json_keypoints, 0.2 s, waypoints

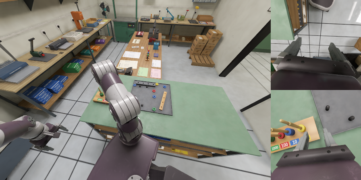R 282 -438 116, 6 -55 -84, -99 -10 -1, 50. L 435 13 212, 0 0 -100, -11 99 0, 94. Base. Head -65 50. Camera -25 -71 802, 27 -58 -77, -90 -43 0
{"right": {"points": [274.5, -372.5, 215.9, 316.8, -434.5, 115.9, 246.7, -441.6, 115.4]}, "left": {"points": [434.9, 13.4, 332.3, 428.1, 69.6, 212.1, 441.0, -43.7, 212.5]}, "base": [0.0, 0.0, 0.000], "head": [-1.131, 0.873]}

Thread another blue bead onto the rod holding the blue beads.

{"right": {"points": [236.4, -407.0, 209.8, 272.6, -472.7, 109.7, 202.1, -473.0, 109.3]}, "left": {"points": [434.8, 13.0, 332.3, 428.1, 69.3, 212.2, 441.1, -44.0, 212.5]}}
